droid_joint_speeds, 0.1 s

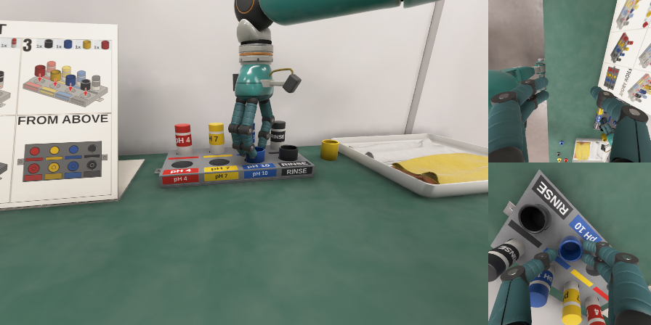R joints 102 41 -73 63 -91 88 89, 620 -133 873, 0 -1 -100, -70 71 -1, 37, tips 0 -28 145, 12 27 146, -12 26 147. L joints 129 87 -66 114 -55 110 63, 370 248 1152, 0 1 -100, 100 -1 0, 64, tips 0 41 145, 12 -40 147, -12 -40 147. Torso joints 425. Base. Head -12 20. Camera 193 -20 999, 92 -20 -34, -21 -98 0

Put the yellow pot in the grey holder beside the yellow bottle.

[0.10, 0.04, 0.04, 0.00, 0.05, 0.11, -0.01, 0.61, 0.000, 0.000, 0.000, 0.000, 0.000, 0.000, 0.000, 0.000, 0.000, 0.00, -0.01, 0.00, -0.01, 0.00, 0.00, 0.00, 0.49, 0.000, 0.000, 0.000, 0.000, 0.000, 0.000, 0.000, 0.000, 0.000, 0.000, 0.000, 0.000, 0.00, 0.00, 0.00]
